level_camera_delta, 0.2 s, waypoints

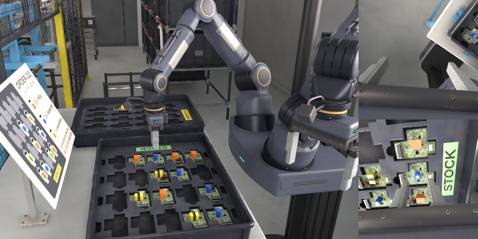R -80 527 1041, 0 100 0, -17 0 99, 34. L 276 349 579, 0 100 1, -61 0 79, 110. Base. Camera 624, 0 39 92, 100 -1 0

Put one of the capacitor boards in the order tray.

R501518499 L500500500 B500500500
